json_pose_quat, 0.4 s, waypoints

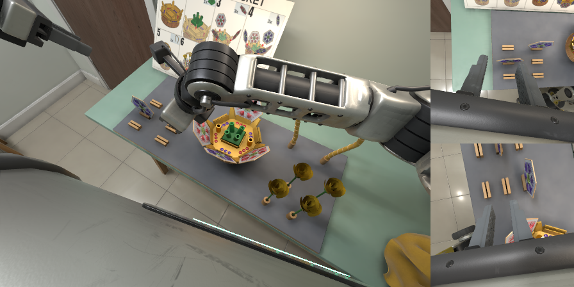R 336 192 156, 21 49 -85, 97 -21 12, 22. L 370 415 257, 52 -24 -82, -42 -91 0, 40. Base. Head 19 60. Camera 103 21 504, 47 16 -87, 32 -95 0
{"right": {"position": [0.336, 0.192, 0.156], "rotation": [0.124, -0.737, -0.616, -0.248], "gripper": 0.022}, "left": {"position": [0.370, 0.415, 0.257], "rotation": [0.066, 0.930, -0.207, 0.295], "gripper": 0.040}, "base": [0.000, 0.000, 0.000], "head": [0.329, 1.051]}

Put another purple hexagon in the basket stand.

{"right": {"position": [0.411, 0.192, 0.123], "rotation": [0.185, -0.744, -0.599, -0.229]}, "head": [0.330, 1.049]}
